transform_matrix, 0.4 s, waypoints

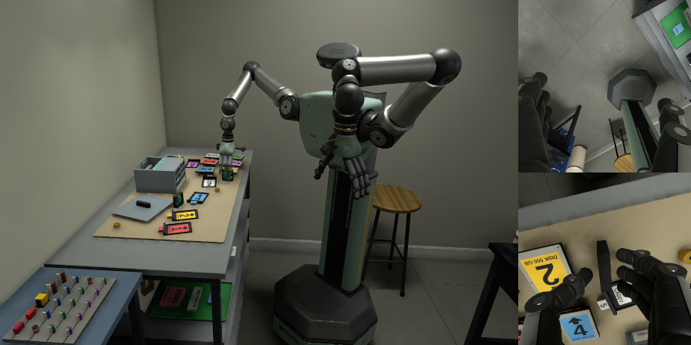R 302 -452 68, 5 4 -100, 79 62 7, 28, tips 0 -24 145, 23 22 146, 0 22 146, -23 22 146. L 494 342 330, 0 0 -100, 0 -100 0, 126, tips 0 76 145, 23 -74 147, 0 -74 147, -23 -74 147. Base. Camera 1235 843 718, -61 -69 -39, -75 66 2
right matrix: -0.617 0.785 0.054 0.302 0.787 0.615 0.043 -0.452 0.000 0.069 -0.998 0.068; gripper: 0.028; thumb: 0.000 -0.024 0.145; index: 0.023 0.022 0.146; middle: 0.000 0.022 0.146; ring: -0.023 0.022 0.146
left matrix: 1.000 0.000 -0.002 0.494 0.000 -1.000 0.001 0.342 -0.002 -0.001 -1.000 0.330; gripper: 0.126; thumb: 0.000 0.076 0.145; index: 0.023 -0.074 0.147; middle: 0.000 -0.074 0.147; ring: -0.023 -0.074 0.147
base: 0.000 0.000 0.000

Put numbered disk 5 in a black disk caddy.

right matrix: -0.616 0.786 0.055 0.303 0.787 0.615 0.042 -0.451 0.000 0.069 -0.998 0.068; gripper: 0.019; thumb: 0.000 -0.019 0.145; index: 0.023 0.018 0.146; middle: 0.000 0.018 0.146; ring: -0.023 0.018 0.146
left matrix: 1.000 0.000 -0.001 0.495 0.000 -1.000 0.000 0.342 -0.001 0.000 -1.000 0.330
